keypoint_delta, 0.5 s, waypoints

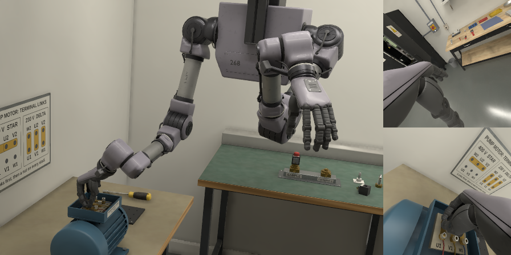R -294 671 1459, 0 100 0, -89 0 46, 0, tips 15 40 124, 21 55 125, 5 55 125, -12 42 56, -28 40 51. L 271 284 1053, 0 100 0, -24 0 97, 96, tips 15 12 123, 26 -105 124, 5 -106 125, -16 -106 122, -40 -102 103. Base. Camera 883, 2 26 97, 100 -7 0

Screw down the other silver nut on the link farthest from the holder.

R497499502489500492511500511t500501500i500500500m500500500r500500500l500500500 L500500500499501501499501501 B500500500
